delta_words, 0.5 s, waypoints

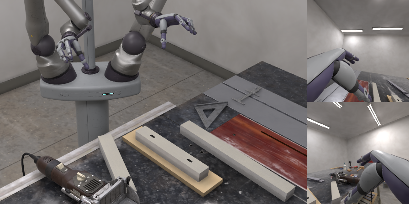R -260 835 1531, 46 47 -75, -44 -62 -65, 106, tips 16 -12 136, 28 115 137, 5 116 138, -11 33 94. L 118 765 1631, 24 41 -88, -76 64 9, 106, tips 17 12 136, 28 -115 137, 5 -116 138, -18 -116 134. Camera 1934, 2 55 84, 100 -4 0

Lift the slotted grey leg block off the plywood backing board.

R right 27 down 14 near 21 tipnear 7 ccw 8 tipleft 10 close 20t500513501i499487501m500488500r500498495 L right 0
